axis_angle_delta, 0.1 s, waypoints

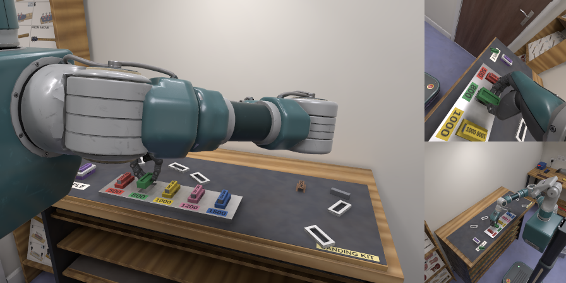R 429 11 64, 0 0 -100, 1 100 0, 22, tips 15 27 124, 23 64 125, 7 64 126, -10 42 57, -22 41 52. Base. Camera -244 -396 456, 89 29 -36, 32 -95 1

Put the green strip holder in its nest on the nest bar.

position: -0.1 0.2 -0.6; rotation: 0.61 -0.61 0.50 0.5; gripper: 0.7; thumb: 0.0 0.7 -0.1; index: -0.1 -0.4 -0.1; middle: -0.1 -0.5 -0.2; ring: 0.0 0.0 0.0; little: 0.1 -0.1 0.0
base: 0.0 0.0 0.0
